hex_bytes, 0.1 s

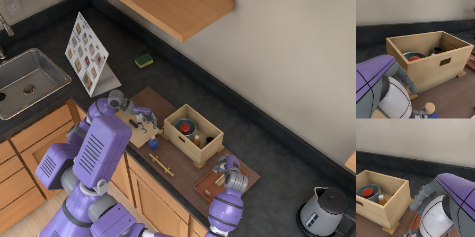R 177 1362 809, -47 81 35, 59 0 81, 34, tips 15 22 125, 23 71 125, 7 72 125, -10 40 66. L -132 1471 1083, 30 79 -54, -88 0 -48, 20, tips 15 -22 124, 15 -72 125, 7 -44 74, -10 -40 66. Base. Camera 1596, 0 79 61, 100 -1 0

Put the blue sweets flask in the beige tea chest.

800800800800800800A438008008008008008008008008008008008007FC800882800800800C72800800800800800800800800800800800800800800800
